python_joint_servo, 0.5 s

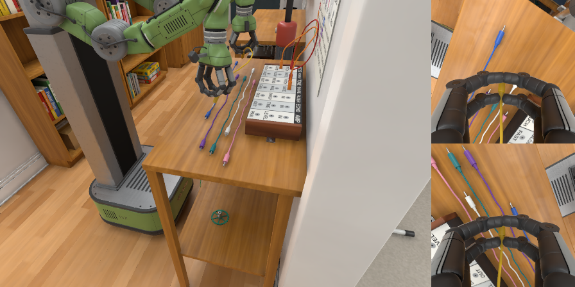R joints -9 -7 50 72 100 162 -40, 483 -160 841, -3 -12 -99, -90 44 -3, 0, tips 18 -5 131, 18 4 131, -18 6 131, -18 -11 131. L joints 2 -12 61 62 52 -147 -98, 490 242 840, -3 12 -99, 89 45 3, 0, tips 18 4 131, 18 -5 131, -18 -11 131, -18 6 130. Torso joints 674. Base. Camera 689 -800 1183, -25 75 -61, 96 28 -4
right.servo_j([-0.165, -0.116, 0.870, 1.255, 1.753, 2.820, -0.690])
right.gripper.move(0.000)
right.move_thumb(0.018, -0.005, 0.131)
right.move_index(0.018, 0.004, 0.131)
right.move_middle(-0.018, 0.006, 0.131)
right.move_ring(-0.018, -0.011, 0.131)
left.servo_j([0.037, -0.203, 1.071, 1.075, 0.913, -2.568, -1.716])
left.gripper.move(0.000)
left.move_thumb(0.018, 0.004, 0.131)
left.move_index(0.018, -0.005, 0.131)
left.move_middle(-0.018, -0.011, 0.131)
left.move_ring(-0.018, 0.006, 0.130)
torso.move(0.674)
base.move(0.000, 0.000, 0.000)

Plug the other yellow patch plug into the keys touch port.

right.servo_j([-0.143, -0.031, 0.649, 1.515, 1.901, 2.849, -0.346])
right.move_thumb(0.019, 0.014, 0.115)
right.move_index(0.018, -0.026, 0.105)
right.move_middle(-0.018, -0.021, 0.108)
right.move_ring(-0.018, 0.016, 0.108)
left.servo_j([0.112, -0.282, 1.170, 1.087, 1.010, -2.460, -1.495])
left.move_thumb(0.018, -0.014, 0.116)
left.move_index(0.018, 0.024, 0.106)
left.move_middle(-0.018, 0.018, 0.108)
left.move_ring(-0.018, -0.021, 0.107)
